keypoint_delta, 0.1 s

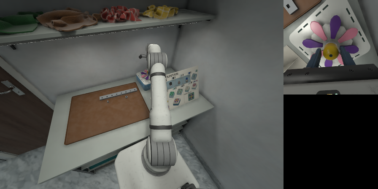R 74 560 820, 0 100 0, 8 0 100, 50. Base. Camera 707, 0 74 67, 100 0 0

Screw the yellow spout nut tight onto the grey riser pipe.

R500500501537500506462501491 B500500500
